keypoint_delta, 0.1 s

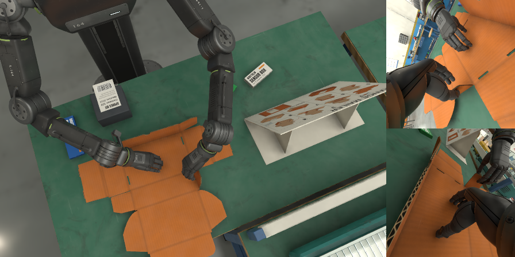R -160 1113 230, 2 100 -1, 100 -2 -3, 72, tips 13 -4 105, 18 80 105, 3 82 105, -10 81 102, -24 82 89. L 7 1056 191, 12 95 -29, 91 1 41, 22, tips 13 -20 105, 17 -54 105, 4 -55 105, -10 -56 102, -24 -56 92. Base. Camera 1927, 0 95 30, 100 0 0

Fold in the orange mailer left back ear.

R500519499508497503479501504t501513501i500501500m501490502r500500500 L501510497494501499504501503t500498500i500501500m500501500r500505500l500503500
